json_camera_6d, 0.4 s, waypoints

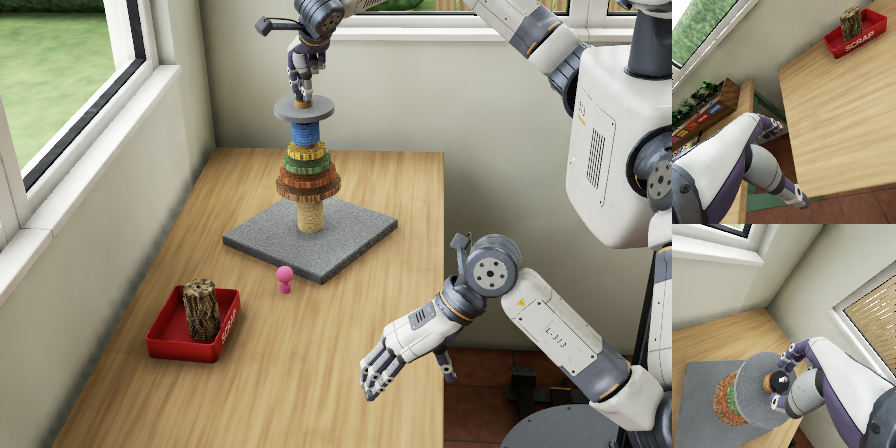R -66 -267 1651, 4 86 51, -28 -48 83, 41, tips 14 19 124, 24 75 126, 6 75 125, -10 41 60, -22 41 54. L 106 221 1176, 3 86 51, 99 -8 7, 96, tips 15 12 123, 21 -106 124, 4 -106 125, -13 -107 122, -28 -104 102. Base. Camera 958, -3 -86 -51
{"right": {"position": [-0.066, -0.267, 1.651], "rotation": [-0.959, 0.176, -0.224, -0.282, -0.482, 0.829], "gripper": 0.041, "thumb": [0.014, 0.019, 0.124], "index": [0.024, 0.075, 0.126], "middle": [0.006, 0.075, 0.125], "ring": [-0.010, 0.041, 0.060], "little": [-0.022, 0.041, 0.054]}, "left": {"position": [0.106, 0.221, 1.176], "rotation": [-0.096, -0.509, 0.855, 0.995, -0.076, 0.067], "gripper": 0.096, "thumb": [0.015, 0.012, 0.123], "index": [0.021, -0.106, 0.124], "middle": [0.004, -0.106, 0.125], "ring": [-0.013, -0.107, 0.122], "little": [-0.028, -0.104, 0.102]}, "base": [0.000, 0.000, 0.000]}

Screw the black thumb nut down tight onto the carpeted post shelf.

{"right": {"position": [-0.068, -0.267, 1.651], "rotation": [-0.320, 0.495, -0.808, -0.947, -0.134, 0.292], "gripper": 0.041, "thumb": [0.014, 0.019, 0.124], "index": [0.024, 0.075, 0.125], "middle": [0.007, 0.075, 0.126], "ring": [-0.010, 0.042, 0.064], "little": [-0.022, 0.040, 0.058]}, "left": {"position": [0.105, 0.222, 1.177], "rotation": [-0.096, -0.508, 0.856, 0.995, -0.076, 0.067], "gripper": 0.096, "thumb": [0.015, 0.012, 0.123], "index": [0.021, -0.106, 0.124], "middle": [0.004, -0.106, 0.125], "ring": [-0.013, -0.107, 0.122], "little": [-0.028, -0.104, 0.102]}, "base": [0.000, 0.001, 0.000]}
